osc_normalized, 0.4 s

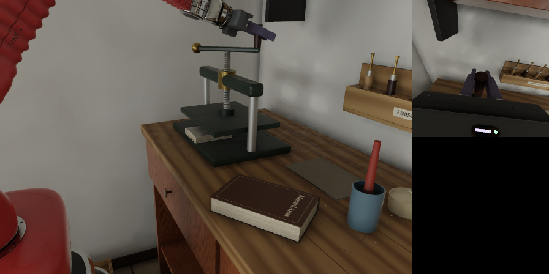R 831 332 362, 93 6 -36, 6 -100 0, 27. Camera 220 -594 429, 36 86 -35, 92 -39 -1

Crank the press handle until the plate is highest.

[0.107, 0.559, 0.011, -0.001, -0.004, 0.124, 0.65]
